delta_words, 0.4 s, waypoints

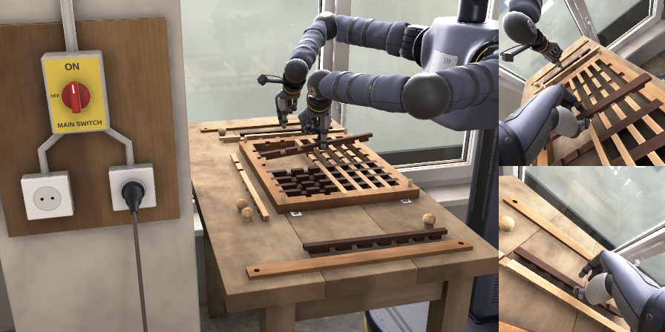R 100 542 1751, 0 100 0, -19 0 98, 10, tips 15 29 124, 15 65 126, 6 43 74, -10 40 66, -21 39 59. L 192 508 1444, 10 100 1, 15 0 -99, 2, tips 15 -34 124, 16 -58 125, 6 -45 63, -10 -43 56, -22 -42 51. Base. Camera 587, -1 37 93, 100 2 0

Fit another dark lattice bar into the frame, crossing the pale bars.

R right 0 tipaway 0 open 1t500500500i500499500m500500500r500500500l500500499 L right 1 down 18 away 11 close 2t501487496i502512495r500501500l500500500
